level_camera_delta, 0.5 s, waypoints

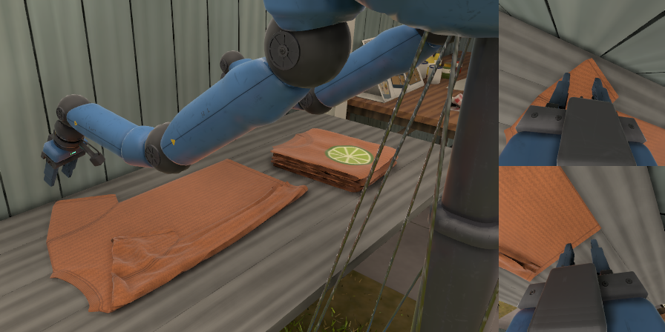R -60 536 1380, -5 100 1, -32 -3 95, 34. L -486 532 1073, -42 87 28, 51 -3 86, 44. Base. Camera 652, 0 42 91, 100 0 0

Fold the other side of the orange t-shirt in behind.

R495487515500467496500 L490485536503516508496 B500500500
